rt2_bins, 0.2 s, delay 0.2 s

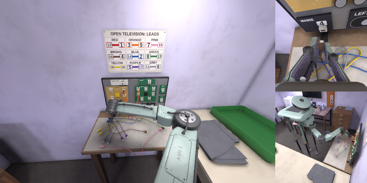R 841 161 88, 69 21 -69, 5 -97 -24, 13. Base. Head -3 27. Camera 247 -5 566, 89 -5 -45, -5 -100 0

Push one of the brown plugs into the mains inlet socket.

0 137 127 129 128 129 124 255 128 128 128 128 128
